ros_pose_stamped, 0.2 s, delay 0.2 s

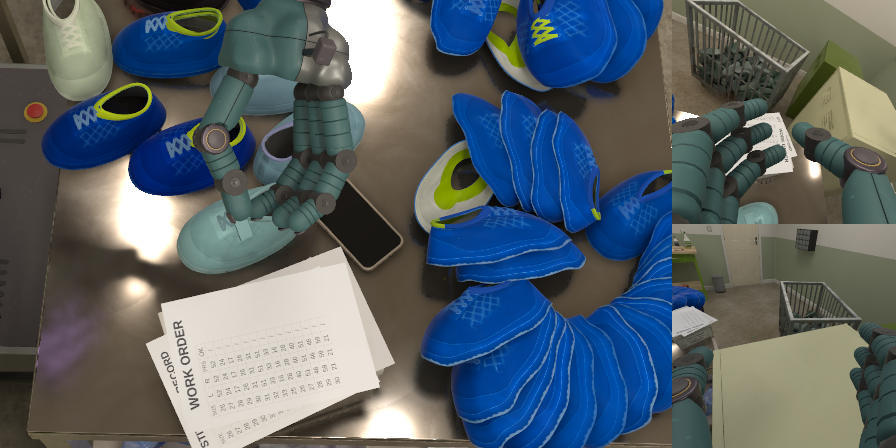R 691 -46 1172, 49 82 -29, 87 -50 6, 202, tips 0 -119 232, 37 116 235, 0 116 235, -37 116 235. L 385 654 1133, 89 -14 -43, 6 -91 41, 28, tips 0 26 232, 37 -35 236, 0 -30 236, -37 -9 231. Camera 934 701 2321, -40 3 -91, -1 100 4
right_pose: {position: {x: 0.6911, y: -0.0462, z: 1.1717}, orientation: {x: -0.685, y: -0.418, z: -0.527, w: 0.277}}
right_gripper: {position: 0.2017}
right_thumb: {thumb_x: 0.0000, thumb_y: -0.1190, thumb_z: 0.2321}
right_index: {index_x: 0.0368, index_y: 0.1163, index_z: 0.2347}
right_middle: {middle_x: 0.0000, middle_y: 0.1163, middle_z: 0.2347}
right_ring: {ring_x: -0.0368, ring_y: 0.1163, ring_z: 0.2347}
left_pose: {position: {x: 0.3850, y: 0.6537, z: 1.1327}, orientation: {x: 0.837, y: 0.132, z: 0.506, w: 0.163}}
left_gripper: {position: 0.0275}
left_thumb: {thumb_x: 0.0000, thumb_y: 0.0262, thumb_z: 0.2323}
left_index: {index_x: 0.0368, index_y: -0.0350, index_z: 0.2357}
left_middle: {middle_x: 0.0000, middle_y: -0.0296, middle_z: 0.2358}
left_ring: {ring_x: -0.0368, ring_y: -0.0094, ring_z: 0.2311}

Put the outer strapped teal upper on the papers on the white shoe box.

right_pose: {position: {x: 0.6912, y: -0.0463, z: 1.1715}, orientation: {x: -0.686, y: -0.418, z: -0.528, w: 0.277}}
left_pose: {position: {x: 0.3028, y: 0.6725, z: 1.0866}, orientation: {x: 0.892, y: 0.154, z: 0.404, w: 0.133}}
left_gripper: {position: 0.0259}
left_thumb: {thumb_x: 0.0000, thumb_y: 0.0261, thumb_z: 0.2324}
left_index: {index_x: 0.0369, index_y: -0.0337, index_z: 0.2346}
left_middle: {middle_x: 0.0000, middle_y: -0.0283, middle_z: 0.2347}
left_ring: {ring_x: -0.0369, ring_y: 0.0097, ring_z: 0.2212}
